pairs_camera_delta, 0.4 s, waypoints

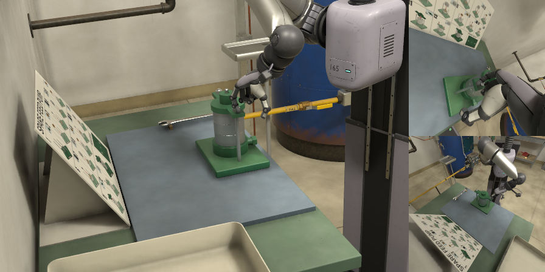R 105 -55 1275, 8 91 41, -76 -21 61, 40, tips 13 1 100, 14 72 101, 5 37 62, -8 34 55. Base. Camera 658, -8 -91 -41

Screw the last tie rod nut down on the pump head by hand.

position x=-16 y=-9 z=+21 rotation rx=-0.1 ry=-0.1 rz=+0.0 grip=+2 thumb thumb_x=+0 thumb_y=+0 thumb_z=+0 index index_x=+1 index_y=+8 index_z=+0 middle middle_x=+0 middle_y=-1 middle_z=-1 ring ring_x=+0 ring_y=+0 ring_z=+0 | base forward=+0 left=+0 turn_left=+0.0
